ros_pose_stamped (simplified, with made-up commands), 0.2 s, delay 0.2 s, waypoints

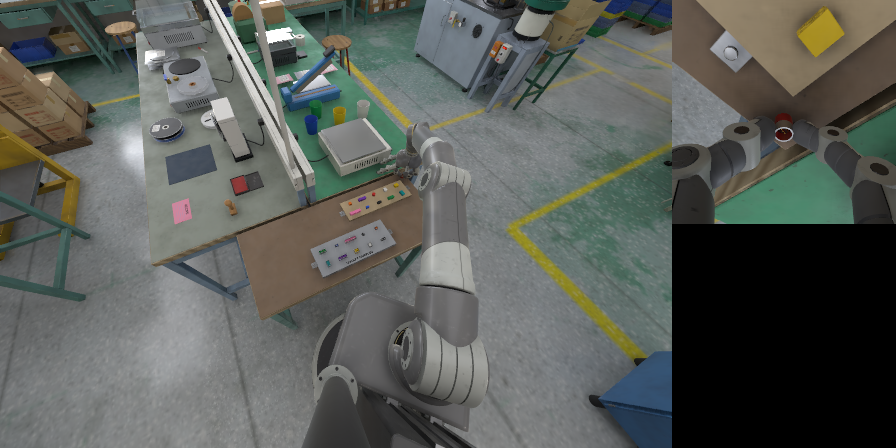R 858 131 27, 18 0 -98, -1 100 0, 11, tips 0 -19 176, 30 119 162, 0 16 178, -30 118 162. Base. Head 20 60. Camera 3 180 884, 47 17 -87, 34 -94 0
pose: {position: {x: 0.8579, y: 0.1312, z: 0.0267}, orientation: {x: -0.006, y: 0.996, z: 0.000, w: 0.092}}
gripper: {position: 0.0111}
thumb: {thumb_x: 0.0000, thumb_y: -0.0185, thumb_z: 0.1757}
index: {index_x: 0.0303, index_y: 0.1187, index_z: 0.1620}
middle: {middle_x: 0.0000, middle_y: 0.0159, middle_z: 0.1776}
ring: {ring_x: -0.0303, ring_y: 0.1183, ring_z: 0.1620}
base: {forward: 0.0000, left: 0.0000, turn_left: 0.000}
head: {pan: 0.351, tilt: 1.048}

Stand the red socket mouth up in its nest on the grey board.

pose: {position: {x: 0.8476, y: 0.1344, z: 0.0454}, orientation: {x: -0.006, y: 0.995, z: 0.002, w: 0.096}}
gripper: {position: 0.0000}
thumb: {thumb_x: 0.0000, thumb_y: -0.0107, thumb_z: 0.1728}
index: {index_x: 0.0303, index_y: 0.1058, index_z: 0.1706}
middle: {middle_x: 0.0000, middle_y: 0.0039, middle_z: 0.1736}
ring: {ring_x: -0.0303, ring_y: 0.1054, ring_z: 0.1706}
base: {forward: 0.0000, left: 0.0000, turn_left: 0.001}
head: {pan: 0.345, tilt: 1.047}
